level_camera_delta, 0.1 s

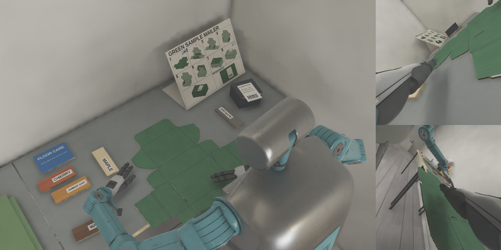R 206 1376 867, -35 94 -2, -93 -35 -9, 30, tips 55 104 75, 27 143 97, 4 153 102. L -258 1375 839, 10 95 30, -28 31 -91, 29, tips 55 -104 74, 27 -143 97, 4 -153 102. Base. Camera 2181, 1 75 66, 100 -1 0

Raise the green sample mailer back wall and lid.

R509523476499491502501t500500500i500500500m500500500 L496520507501505500499t501500501i500500500m500500500 B500500500
